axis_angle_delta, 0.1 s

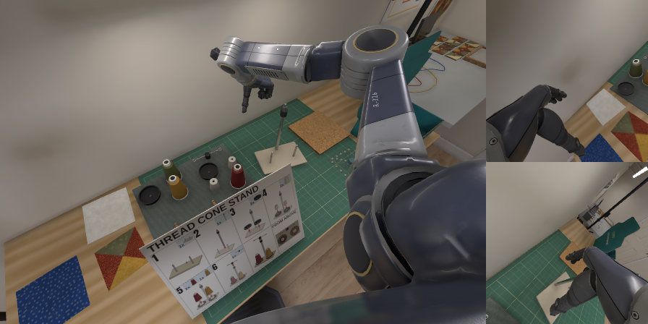R 637 -300 263, -1 0 -100, 40 -92 -1, 96, tips 15 -8 124, 24 102 126, 6 102 125, -10 40 66, -21 39 60. L 444 380 370, 0 0 -100, -100 0 0, 96, tips 15 12 123, 21 -106 124, 4 -106 125, -13 -107 122, -28 -104 102. Base. Head -23 54. Camera 102 -27 736, 53 -23 -81, -39 -92 0

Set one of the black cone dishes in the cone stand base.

right position: 0.6 4.3 -3.0; rotation: -0.03 -0.06 1.00 4.0; gripper: 9.5; thumb: 0.0 0.0 0.0; index: 0.0 0.0 0.0; middle: 0.0 0.0 0.0; ring: 0.0 0.0 0.0; little: 0.0 0.0 0.0
left position: -0.1 0.0 0.0
base: 0.0 0.0 0.0
head: 0.1 -0.1
